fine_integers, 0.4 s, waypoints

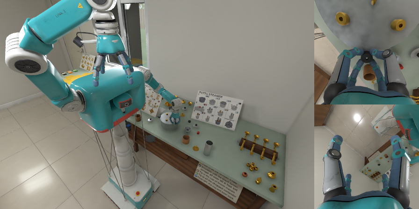R 364 -209 787, 0 0 -100, 0 100 0, 126, tips 0 -73 123, 72 0 123, 0 72 123, -72 0 123. L 261 407 111, 0 0 -100, -39 92 0, 24, tips 0 19 124, 19 0 124, 0 -18 123, -19 0 124. Base. Camera 754 -483 970, -51 66 -55, 79 61 0
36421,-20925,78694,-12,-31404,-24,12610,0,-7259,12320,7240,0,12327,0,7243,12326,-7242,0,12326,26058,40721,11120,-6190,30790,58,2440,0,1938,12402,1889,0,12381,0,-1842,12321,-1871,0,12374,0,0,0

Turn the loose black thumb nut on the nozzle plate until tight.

36468,-20939,78677,-11,-31406,-24,12610,0,-7253,12323,7235,0,12329,0,7235,12329,-7235,0,12329,26195,40653,11108,4891,31005,109,541,0,486,11692,30,0,11418,0,-261,11546,-23,0,11447,-1,1,0
